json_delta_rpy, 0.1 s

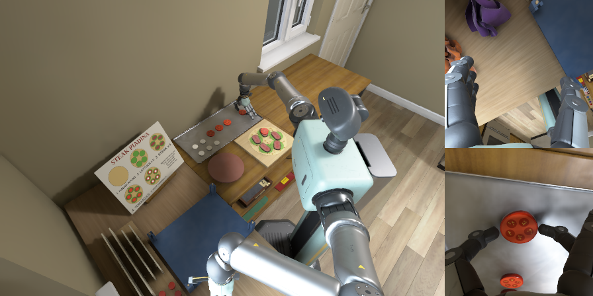R 267 -806 10, 1 0 -100, -80 60 -1, 56, tips 0 -38 133, 23 101 131, 0 36 135, -23 103 129. L 450 369 295, 0 0 -100, 0 -100 0, 126, tips 0 76 145, 23 -74 147, 0 -74 147, -23 -74 147. Base. Camera 457 542 1216, -2 -64 -77, -100 3 1

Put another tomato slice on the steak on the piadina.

{"right": {"position": {"x": 0.1, "y": -0.2, "z": -0.5}, "grip": 0.43, "thumb": {"thumb_x": 0.0, "thumb_y": 1.3, "thumb_z": -1.1}, "middle": {"middle_x": 0.0, "middle_y": -1.2, "middle_z": -2.2}}}
